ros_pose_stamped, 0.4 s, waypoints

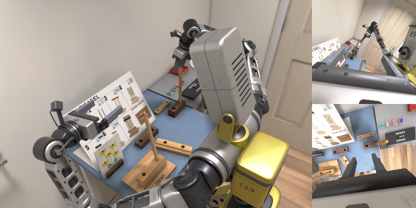R 428 -259 1120, 28 2 -96, 4 -100 -1, 46. L 373 228 1241, 13 -99 -7, -97 -14 18, 110. Base. Camera -135 559 1722, 51 -58 -64, -78 -63 -5
right_pose: {position: {x: 0.4283, y: -0.2586, z: 1.1205}, orientation: {x: -0.990, y: -0.017, z: -0.140, w: 0.009}}
right_gripper: {position: 0.0459}
left_pose: {position: {x: 0.3731, y: 0.2278, z: 1.2413}, orientation: {x: 0.592, y: -0.429, z: 0.470, w: 0.495}}
left_gripper: {position: 0.1100}
base: {forward: 0.0000, left: 0.0000, turn_left: 0.000}

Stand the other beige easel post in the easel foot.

right_pose: {position: {x: 0.4430, y: -0.3222, z: 1.1243}, orientation: {x: -0.984, y: 0.079, z: -0.157, w: -0.015}}
left_pose: {position: {x: 0.3732, y: 0.2277, z: 1.2413}, orientation: {x: 0.592, y: -0.429, z: 0.470, w: 0.495}}
